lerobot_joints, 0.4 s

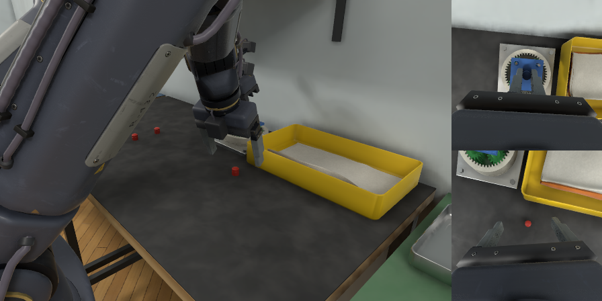R joints 13 28 40 108 -56 48 -138, 491 -106 870, 36 10 -93, 25 -97 -1, 98. L joints -7 55 37 66 -66 65 -130, 642 0 886, 42 -3 -91, -6 -100 1, 16. Torso joints 388. Base. Camera 60 -515 1144, 64 65 -41, 71 -71 -1
{"right_j1.pos": 12.7, "right_j2.pos": 28.3, "right_j3.pos": 40.1, "right_j4.pos": 108.0, "right_j5.pos": -55.6, "right_j6.pos": 48.0, "right_j7.pos": -138.2, "right_grip.pos": 89, "left_j1.pos": -7.1, "left_j2.pos": 55.5, "left_j3.pos": 37.1, "left_j4.pos": 66.2, "left_j5.pos": -65.5, "left_j6.pos": 64.9, "left_j7.pos": -130.4, "left_grip.pos": 15, "t1.pos": 388.0, "forward.pos": 0.0, "left.pos": 0.0, "turn_left.pos": 0.0}

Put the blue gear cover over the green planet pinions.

{"right_j1.pos": 12.7, "right_j2.pos": 28.4, "right_j3.pos": 40.1, "right_j4.pos": 107.9, "right_j5.pos": -55.6, "right_j6.pos": 48.0, "right_j7.pos": -138.3, "right_grip.pos": 89, "left_j1.pos": -6.9, "left_j2.pos": 55.9, "left_j3.pos": 36.7, "left_j4.pos": 66.7, "left_j5.pos": -65.9, "left_j6.pos": 64.0, "left_j7.pos": -130.0, "left_grip.pos": 0, "t1.pos": 387.9, "forward.pos": 0.0, "left.pos": 0.0, "turn_left.pos": 0.0}
